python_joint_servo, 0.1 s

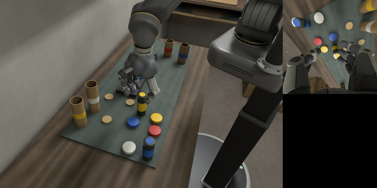R joints -92 32 -32 117 15 43 35, 264 428 201, 1 0 -100, 100 -6 1, 56, tips 0 -41 176, 30 39 178, 0 39 179, -30 39 178. Torso joints 912. Base. Camera -109 875 720, 47 -58 -67, -74 -67 5
arm.servo_j([-1.606, 0.560, -0.556, 2.049, 0.263, 0.755, 0.610])
arm.gripper.move(0.056)
arm.move_thumb(0.000, -0.041, 0.176)
arm.move_index(0.030, 0.039, 0.178)
arm.move_middle(0.000, 0.039, 0.179)
arm.move_ring(-0.030, 0.039, 0.178)
torso.move(0.912)
base.move(0.000, 0.000, 0.000)

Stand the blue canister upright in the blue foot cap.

arm.servo_j([-1.703, 0.607, -0.551, 2.017, 0.311, 0.750, 0.692])
arm.gripper.move(0.057)
arm.move_middle(0.000, 0.039, 0.178)
torso.move(0.913)
